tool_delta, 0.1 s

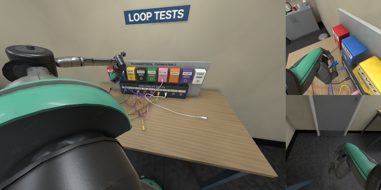R 563 382 -172, 13 89 44, 80 17 -58, 10, tips 18 29 106, 18 65 108, 7 43 74, -10 40 66, -22 39 59. L -198 378 645, 22 91 36, 96 -13 -25, 1, tips 19 -34 106, 21 -56 108, 6 -45 63, -10 -43 56, -22 -42 50. Base. Head 51 37. Camera 559, -4 64 77, 100 6 0

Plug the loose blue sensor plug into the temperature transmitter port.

R500500500500500500501t500500500i500500500m500500500r500500500l500500500 L510489513502501495499t501485492i501514490m500500500r500500500l500500500 B500500500
